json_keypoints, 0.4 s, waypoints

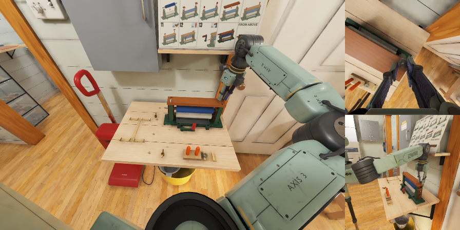R 808 -34 187, 9 10 -99, 73 -68 0, 22. Base. Head 21 43. Camera 233 30 539, 68 26 -69, 36 -93 0
{"arm": {"points": [798.0, -45.4, 306.1, 793.1, -19.5, 187.2, 823.7, -47.9, 187.1]}, "base": [0.0, 0.0, 0.000], "head": [0.369, 0.758]}

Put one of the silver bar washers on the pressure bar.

{"arm": {"points": [798.1, -45.5, 304.0, 789.5, -16.0, 185.1, 827.6, -51.4, 185.0]}, "base": [0.0, -0.1, 0.000], "head": [0.367, 0.756]}
